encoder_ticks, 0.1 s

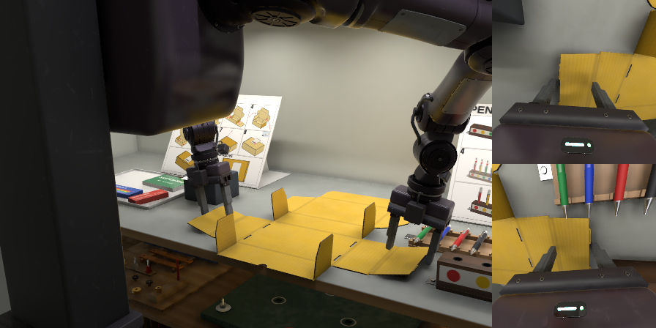R joints 71 45 -104 76 -55 2 121, 501 -247 828, 0 19 -98, 0 -98 -19, 70. L joints 71 45 -103 76 -55 3 121, 503 247 829, -1 -19 -98, 0 -98 19, 70. Torso joints 829. Base. Camera -454 -544 1264, 79 57 -25, 58 -82 -5
2855,2561,867,2918,1428,2075,3425,70,2853,2558,874,2910,1421,2079,3421,70,829,0,0,2048

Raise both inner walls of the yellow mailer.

2861,2559,882,2939,1417,2072,3443,70,2857,2559,889,2937,1412,2073,3440,70,830,0,0,2048
